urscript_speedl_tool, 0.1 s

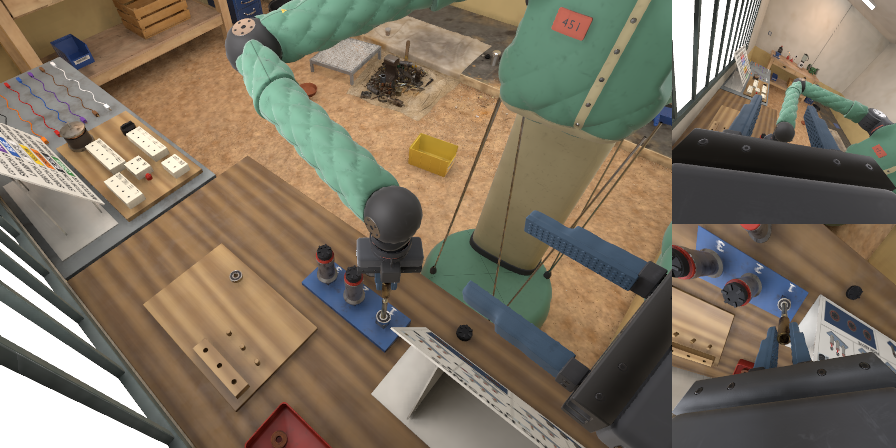R 63 697 391, 0 100 0, 100 0 -1, 17. L 113 251 153, -65 10 75, 71 -26 65, 60. Base. Camera 888, -4 79 61, 100 5 0

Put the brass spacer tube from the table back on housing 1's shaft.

speedl(in_tool([-0.003, 0.004, 0.057, 0.00, 0.00, 0.00]), a=5) # right
rq_move(255) # right
speedl(in_tool([0.000, 0.000, 0.000, 0.00, 0.00, 0.00]), a=5) # left
rq_move(116) # left
set_base([0.000, 0.000, 0.00])
